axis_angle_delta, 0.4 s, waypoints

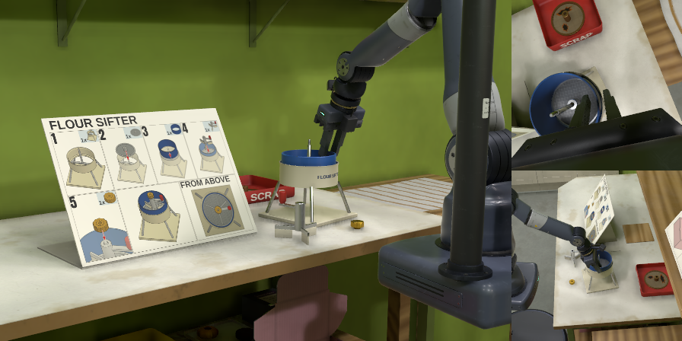R 519 37 156, 40 3 -92, 10 -100 1, 26. Base. Camera -968 1071 408, 86 -48 -16, -49 -87 1

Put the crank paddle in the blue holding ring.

position: 0.0 0.0 1.8
base: 0.0 0.0 0.0
